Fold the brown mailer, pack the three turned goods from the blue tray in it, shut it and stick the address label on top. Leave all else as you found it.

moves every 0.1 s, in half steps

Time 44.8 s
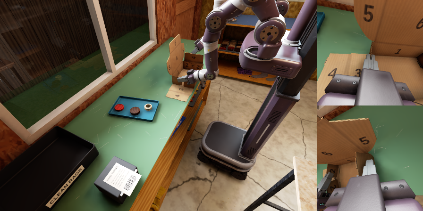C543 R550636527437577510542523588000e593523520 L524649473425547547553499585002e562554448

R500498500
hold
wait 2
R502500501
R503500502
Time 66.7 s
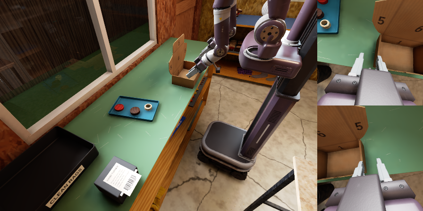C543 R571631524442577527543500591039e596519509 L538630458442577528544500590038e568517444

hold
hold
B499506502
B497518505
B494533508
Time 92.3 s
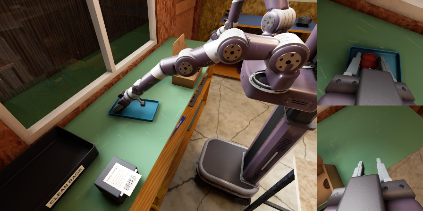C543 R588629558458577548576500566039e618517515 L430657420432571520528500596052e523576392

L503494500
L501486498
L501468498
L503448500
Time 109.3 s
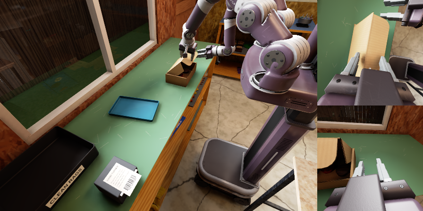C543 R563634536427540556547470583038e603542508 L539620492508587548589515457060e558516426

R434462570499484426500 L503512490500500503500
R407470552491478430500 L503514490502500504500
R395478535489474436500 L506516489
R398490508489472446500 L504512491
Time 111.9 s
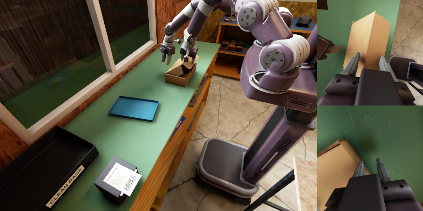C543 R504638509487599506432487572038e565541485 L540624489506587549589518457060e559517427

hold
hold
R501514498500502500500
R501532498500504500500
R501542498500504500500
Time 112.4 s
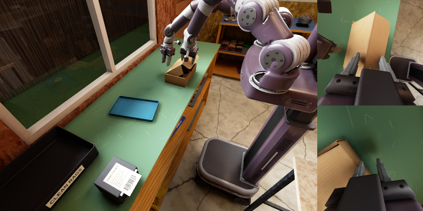C543 R504641509488599506432487572038e564544485 L540624489506587549589518457060e559517427

R502540497500504500500 L500502497502500501500
R506530495 L496508499504504505500
R509516494 L490514497506506512500
R506508495 L483522499507504513500
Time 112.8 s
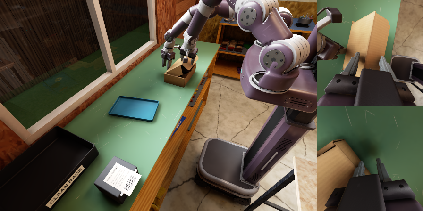C543 R505648509488599506434487574038e564548486 L539625489505586550587521456060e558518427

R505502496 L479528501504502511500
L481530505502502507500
L484530508504502505500
L491530506507500510500
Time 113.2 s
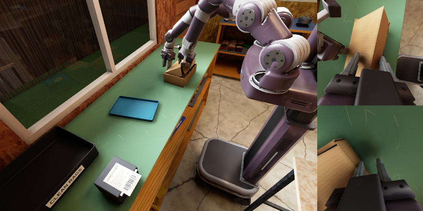C543 R505649509488599506434487574038e564548486 L535632490501585553585528455061e556524429

L499530502511500519500
L505528496508500519500
L508524493506500512500
L509516494496500495500
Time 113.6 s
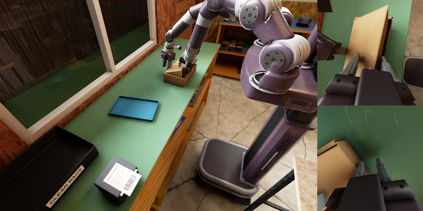C543 R505649509487599506434487574038e564548486 L536637490492581558581539457061e557529430

L509508494487500477500
L510506497483500467500
L511510496482500464500
L512516491481500465500
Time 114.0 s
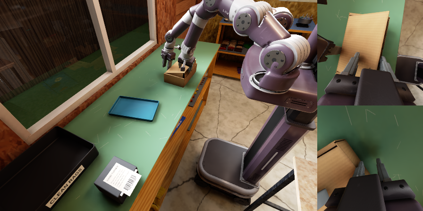C543 R505649509488599506434487574038e564549486 L537639490508586550587519454060e553530431

L511522489483500472500
L510524490489500481500
L509520492494500491500
L506514492
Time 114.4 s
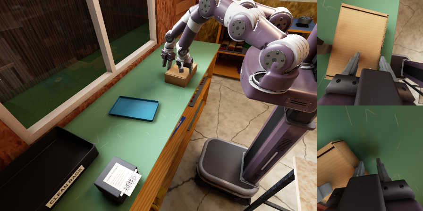C543 R505649509488599506434487574038e564548486 L538642489520588543588503453060e550535432

L505512494497500498500
hold
hold
hold
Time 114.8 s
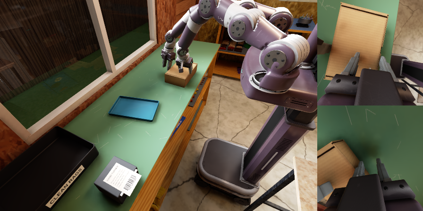C543 R506649509488599506434487574038e564548486 L538643489521588542588501453060e550535432

R500478500500502500500 L502484494502502507500
R499458502500504500500 L499458492505502514500
R500444503500506500500 L494438475508502516500
R508444503500510500500 L497440448508504516500
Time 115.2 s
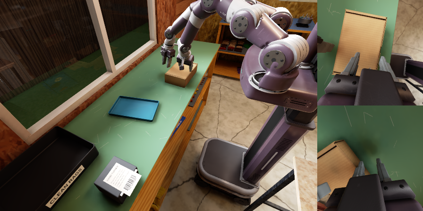C543 R505642510488599506436487576038e565543485 L538636487515588545587509452060e552527429

R519456505499520502500 L497452412509502512500
R532472507496530502500 L500468382507500508500
R540484508496536502500 L501478367508498503500
R544488508496540502500 L499482366510498500500
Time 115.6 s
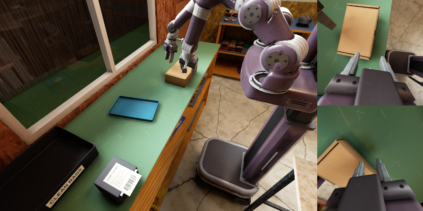C543 R511635512488599507452488587038e568534486 L537628464509586550586518453060e550514416

R547492508495542504500e509486504 L489488366513498503500e451478422
R548492509495542504500 L479494366512496507500
R548490509495542504500 L470500368514494511500
R547490508493542502500 L466502370515492514500
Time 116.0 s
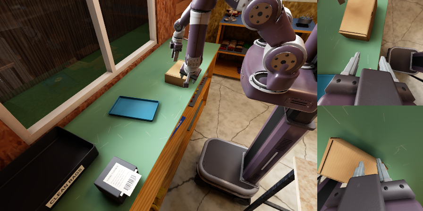C543 R520634514487599507482491598038e573528488 L533626436503581559587527458060e540511398

R548492509494542501500 L463504371514492518500
R548492509496544502500 L461504370510490523500
R548492509495544504500 L461504370509488527500
R547490511493542502500 L461502370508488529500
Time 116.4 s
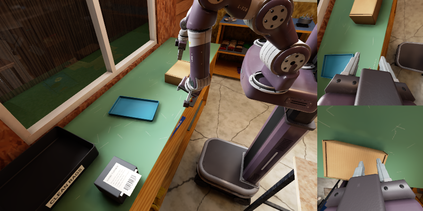C543 R530632516487599507514495599038e578523490 L525627409487574566583544467060e532516370

R547490511493540502500 L460504368504486531500
R546492510496540502500 L459504366502486534500
R541494509496536502500 L459504366499484534500
R535494507496528502500 L458502364497484533500
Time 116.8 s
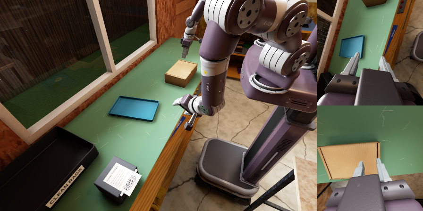C543 R539631518488599507542499591038e582518492 L516628380463567565573564476060e536521341

R524496505497518500500 L458504364494484534500
L458504364492482534500
R503498502500502500500 L458504364491482531500
R502498501 L458502364491484531500
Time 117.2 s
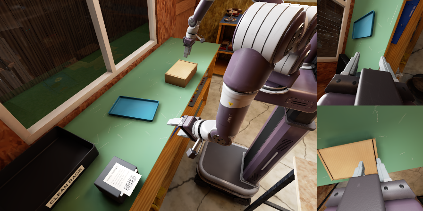C543 R542630519488599507550500587038e584517493 L507629352441558556559578481060e546527322

L459502363491484528500
L461502364491484526500
L461504364491484526500
L457504366492486524500
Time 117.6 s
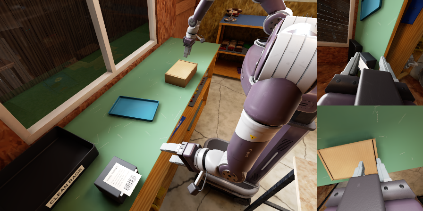C543 R542630519488599507550500587038e584517493 L500630327427550547547586481060e553536310

L447512379495488519500
L439520398499492517500
L445522430503496512500
Re501500498 L456520462504498508500e484556491
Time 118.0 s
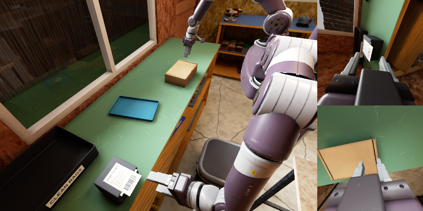C543 R542630519488599507550500587038e584517493 L487635301418539541535592482060e553551305

L477510485
hold
hold
hold
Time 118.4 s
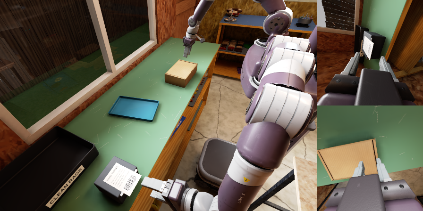C543 R542630519488599507550500587038e584517493 L484636299417538541534593483060e552555304

L502498501
hold
hold
R503500502 L503498502
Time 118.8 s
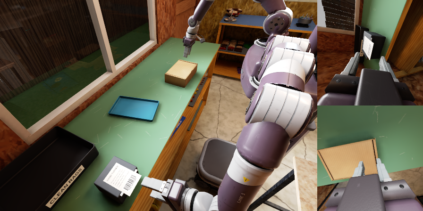C543 R542630519488599507550500587038e584517492 L483636299417538541534593483060e551555304

hold
hold
hold
L492502504500500500484
L481508508
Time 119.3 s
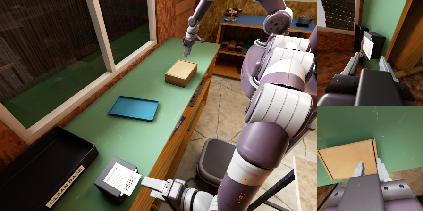C543 R542631519488599507550500587038e584518493 L483637300417538541534593483058e551555304

L473512509500502500500
L469512511
L469510511
L470506513499500502500
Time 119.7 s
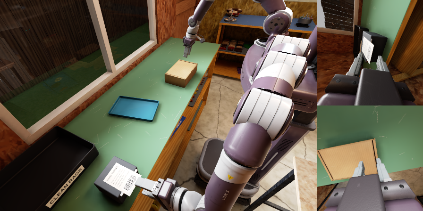C543 R542631519488599507550500587038e584518493 L477639302418538542534593483044e547560307

L472502514
L476498515
L481498511500500500500
L488498509
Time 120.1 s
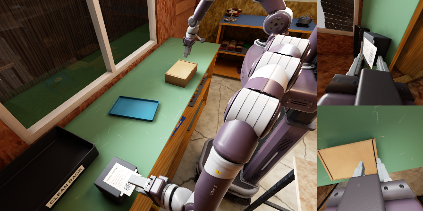C543 R542631519488599507550500587038e584518493 L470640305418538542533593483044e544562309

hold
L502496501
hold
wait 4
L504496501
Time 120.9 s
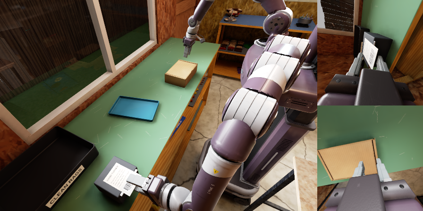C543 R542631519488599507550500587038e584518493 L469640305418538542533593482044e543562310

hold
hold
hold
L502498501500500500460
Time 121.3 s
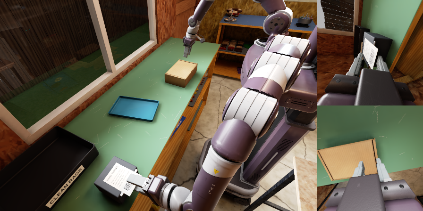C543 R542631519488599507550500587038e584518493 L469640305418538542533593483043e544562310

L502498501500500500460
L502496501500500500470
hold
hold
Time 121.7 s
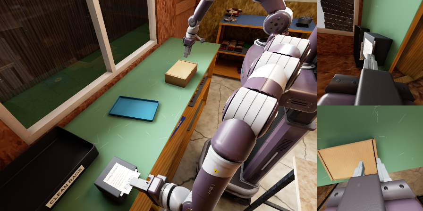C543 R542631519488599507550500587038e584518493 L469640305418538542534593483000e543562310

hold
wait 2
L502492501
L502486501
L500474503
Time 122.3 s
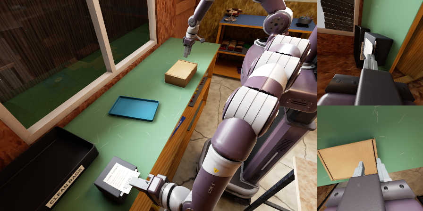C543 R542631519488599507550500587038e584518493 L469639305418538542534593483000e543561310

L498462503
L498452503
L496448505
L496444505
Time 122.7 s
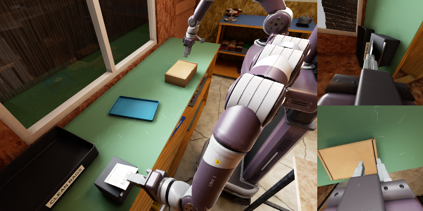C543 R542631519488599507550500587038e584518493 L468630306418538542534593483000e543552311

L496438505
L502438517503502500500
L511442539504504498500
L523456565504510498500
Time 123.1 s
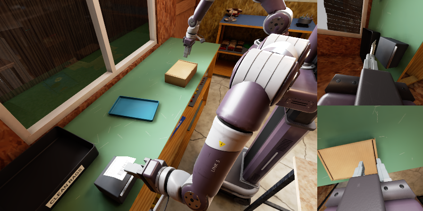C543 R542631519488599507550500587038e584518493 L468618310418538543534592484000e543540313

L534478594504516498500
L541494612502520501500
L543500618495526504500
L543502618491530508500
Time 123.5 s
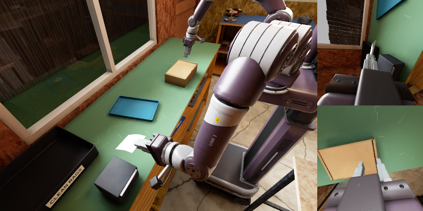C543 R542631519488599507550500587038e584518493 L475616331425538554532592479000e542532320

L544502620491532508500
L544502620492532507500
L544502620492534507500
L544502620494536508500
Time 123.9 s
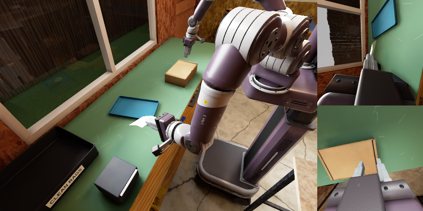C543 R542631519488599507550500587038e584517493 L484616356436538567520592467000e537528328

L546502618495536506500
L546502618498536506500
L544502620499538504500
L543502618499538504500
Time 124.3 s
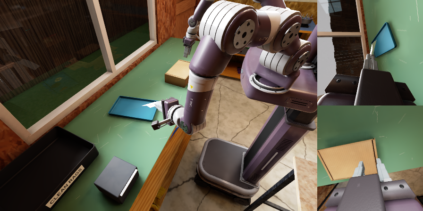C543 R542631519488599507550500587038e584517493 L492617381454538580507592461000e532528340

L544502617499538502500
Re501502498 L546502618499538502500e467502576
L544502617500538503500
L544502617500538503500
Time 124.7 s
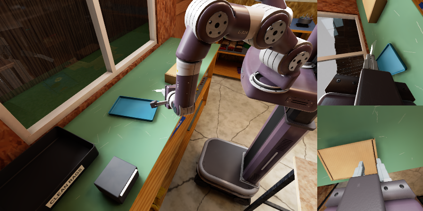C543 R542631519488599507550500587038e584518492 L501618406476538589495591460000e525528356

L544502614500536503500
L544502614499536504500
L544502614501536506500
L542502613501534506500
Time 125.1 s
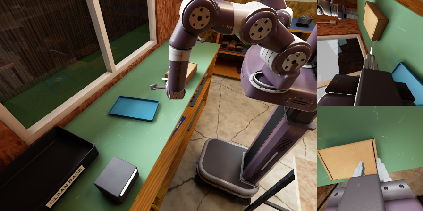C543 R542631519488599507550500587038e584518492 L509618430499538592482591462000e523529375

L542502613501534506500
L542502613501532506500
L542502613502530504500
L541502612502526501500
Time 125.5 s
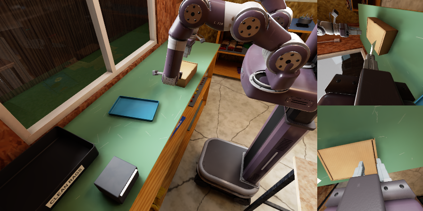C543 R542631519488599507550500587038e584518492 L517619455519538590471590468000e526531395

L541502612499522492500
L540502609495518486500
L540502609495514484500
L540502609495512484500
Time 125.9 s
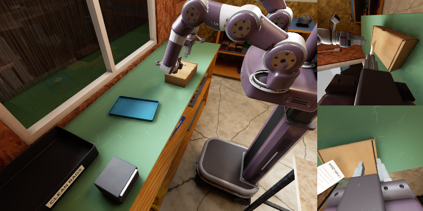C543 R542631520488599507550500587038e584517492 L525620478535538585474592470000e531536411

L540502609494512485500
L535502592493510487500
L526502568494506491500
L517500541499502494500
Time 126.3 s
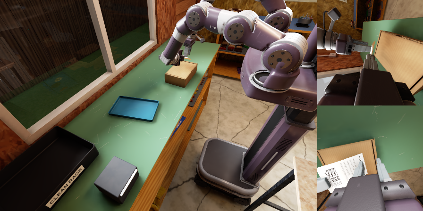C543 R542631520488599507550500587038e584517492 L532620498546538580480592467000e537544423

L507498518
hold
L500500497500500500500
hold
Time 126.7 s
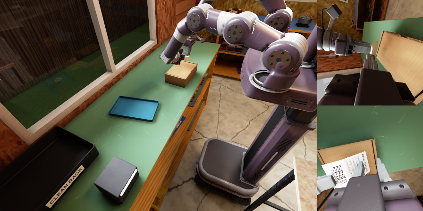C543 R542631520488599507550500587038e584517492 L533620501546538580482593467000e538545424

hold
R501498498500500500484 L501510496
R501498496 L500522493
R499500492 L497528488
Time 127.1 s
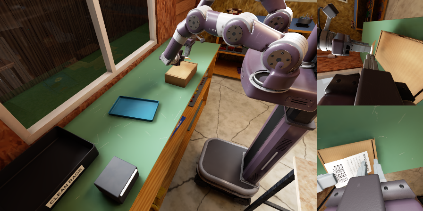C543 R542631520488599507550500587022e584518492 L533623500546538580482593467000e537547424

R495502486 L491528483
R488508473 L488528476
R481514463 L488526473
R475520453 L489526474
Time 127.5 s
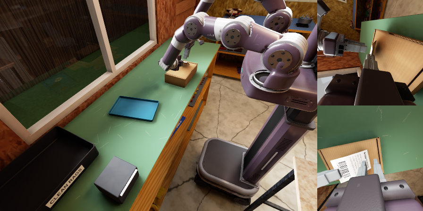C543 R540632516488599507550500587022e582519490 L531628497546538580482593467000e535552422

R475522453 L490528477
R479526459 L493534482
R484530468 L494534488
R490534477 L497532490
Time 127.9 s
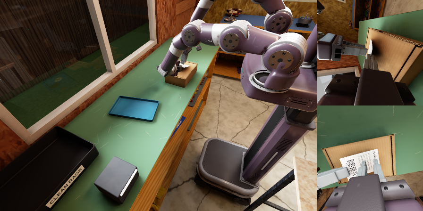C543 R535638507488599507550500587022e577523486 L529635493546537580482593467000e533559420

R495532486 L499528492
R499524492 L499518494
R500514497
R501508498 L501498498
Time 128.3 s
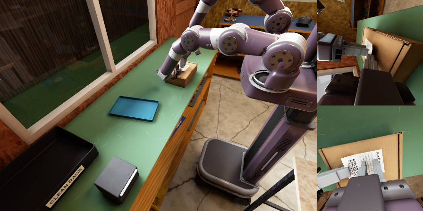C543 R534644505488599507550500587022e575527485 L528641491546538580481593467000e533563420

hold
hold
hold
L501494498501500498514
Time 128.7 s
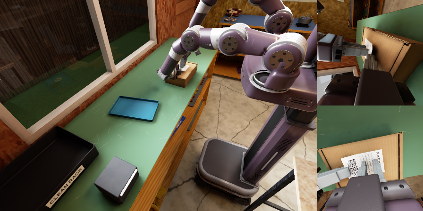C543 R534644505488599506550501587022e575527486 L528641491546538580481592467000e533563420

L500490497
L498490493
L497490488
L493492480
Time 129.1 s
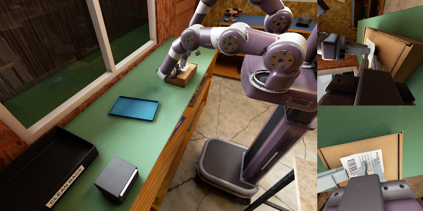C543 R534645504488599507550500587022e574528486 L527639491546538580481593468014e532562419

L487494475
L481490465
R501498498 L477482457
R500488497 L471474445
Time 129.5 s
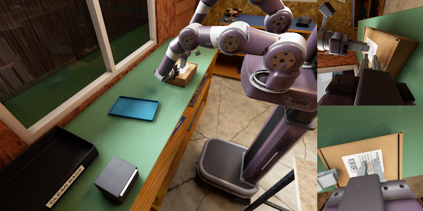C543 R534645504488599507550500587022e574528486 L523637484546537581481593467014e529559414

R496480492 L468468440
R489476479 L473462434
R483482467 L479458431
R480492460 L489452429
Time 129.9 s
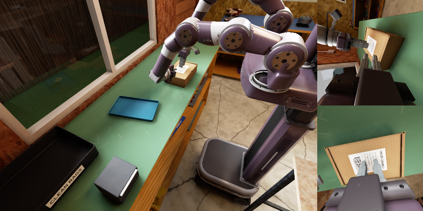C543 R532641501488599507550500587022e574525482 L517630470546538581481593467014e525551406

R479504461 L498450428
R486514472 L502458441
R494518485 L503470460
R499514494 L503484480
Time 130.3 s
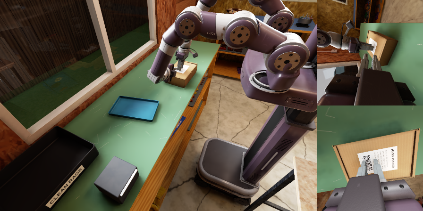C543 R528644494488599507550500587022e572528479 L517622458546538581481593467014e523541398

R500500500
R502478501
R509460502
R525448507
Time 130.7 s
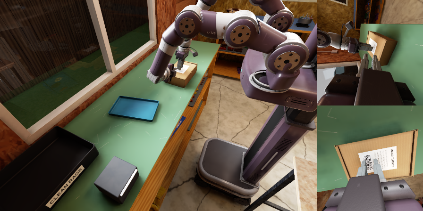C543 R528641495488599507550500587022e573525478 L517621457546538580482593467014e523541397

R543442516
R565442524
R578444530
R584446532
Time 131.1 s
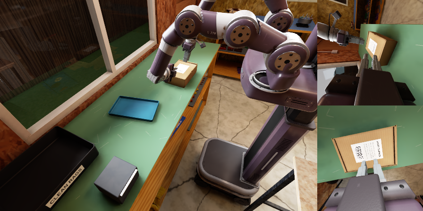C543 R541628499487599507550501587022e583512480 L517621457546537580481593467014e523541397

R580450531
R565460524
R546472515
R524486508
